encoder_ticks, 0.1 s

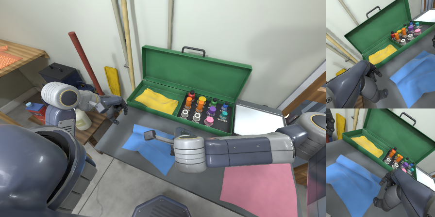R joints 3 81 -97 117 45 -93 113, 327 74 92, -8 15 -99, 99 8 -7, 24, tips 15 20 124, 15 74 126, 7 43 74, -10 40 66, -22 39 59. L joints 93 34 -54 127 60 -104 -1, 348 319 134, -2 -15 -99, -100 10 0, 24, tips 15 -20 124, 15 -74 126, 7 -43 74, -10 -40 66, -22 -39 59. Torso joints 612. Base. Head 22 50. Camera 104 31 589, 59 24 -77, 38 -93 0
2080,2965,948,3384,2555,987,3338,24,15,20,124,15,74,126,7,43,74,-10,40,66,-22,39,59,3106,2439,1434,3498,2732,864,2037,24,15,-20,124,15,-74,126,7,-43,74,-10,-40,66,-22,-39,59,612,0,0,2048,2299,2617

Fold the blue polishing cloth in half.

2054,2947,925,3391,2521,972,3374,25,15,19,124,15,75,126,7,43,74,-10,40,66,-21,39,59,3150,2366,1388,3528,2679,859,1997,25,15,-19,124,16,-74,126,7,-43,74,-10,-40,66,-21,-39,59,612,0,0,2048,2299,2617
